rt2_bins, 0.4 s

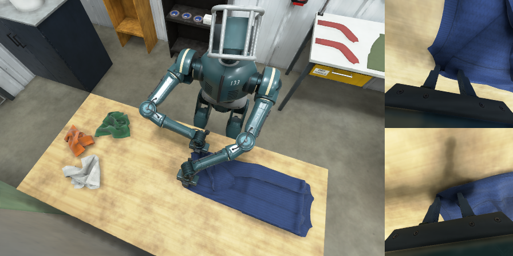R 365 -34 824, 1 1 -100, 1 100 1, 41. L 570 -34 827, 14 -1 -99, 2 100 -1, 42. Base. Camera 762 96 1936, -43 -18 -88, -34 94 -3

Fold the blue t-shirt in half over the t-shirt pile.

0 128 128 123 128 128 128 161 128 129 123 128 128 128 164 128 128 128
